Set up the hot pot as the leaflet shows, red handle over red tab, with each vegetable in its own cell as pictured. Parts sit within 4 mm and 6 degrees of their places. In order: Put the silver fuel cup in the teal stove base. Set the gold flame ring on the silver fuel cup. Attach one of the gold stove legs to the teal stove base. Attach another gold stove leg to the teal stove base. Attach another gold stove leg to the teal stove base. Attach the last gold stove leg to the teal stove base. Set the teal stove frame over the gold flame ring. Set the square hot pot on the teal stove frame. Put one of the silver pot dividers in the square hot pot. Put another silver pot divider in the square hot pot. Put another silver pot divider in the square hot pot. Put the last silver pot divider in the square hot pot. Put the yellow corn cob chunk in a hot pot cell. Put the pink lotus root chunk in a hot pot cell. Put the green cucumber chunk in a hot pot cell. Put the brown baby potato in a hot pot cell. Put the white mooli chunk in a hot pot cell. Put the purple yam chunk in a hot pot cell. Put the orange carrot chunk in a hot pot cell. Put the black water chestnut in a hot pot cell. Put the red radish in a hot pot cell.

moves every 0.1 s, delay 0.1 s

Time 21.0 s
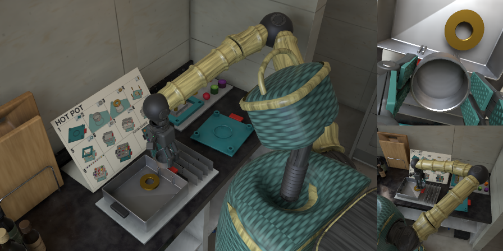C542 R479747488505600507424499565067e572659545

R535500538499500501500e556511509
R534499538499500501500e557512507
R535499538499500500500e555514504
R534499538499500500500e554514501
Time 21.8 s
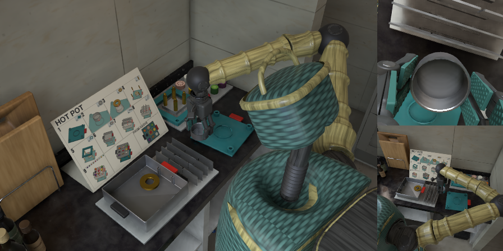C542 R511747523502600503424500565067e623671549

R533504538e545518491
R533507537500500500500e541521491
R532512535500500500500
R528519532499500500500
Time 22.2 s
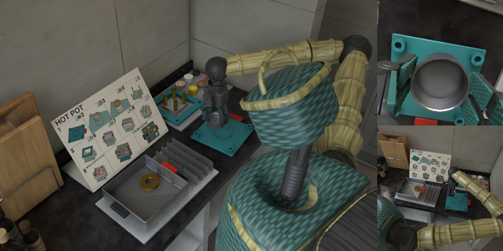C542 R526750540501600501424500565067e643680545

R519524523
R511525514500500500500
R505520506
R502513502
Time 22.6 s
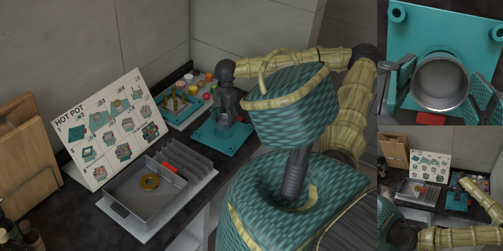C542 R534761549500600500424501565067e653687542

R501506499
hold
hold
R499499500
hold
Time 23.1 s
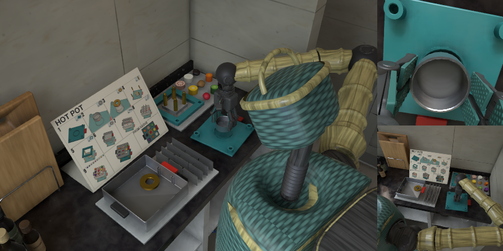C542 R535763549500600500424500565067e653688542

R498500499
R499504500
R500512502500500501500
R501516503e504508500
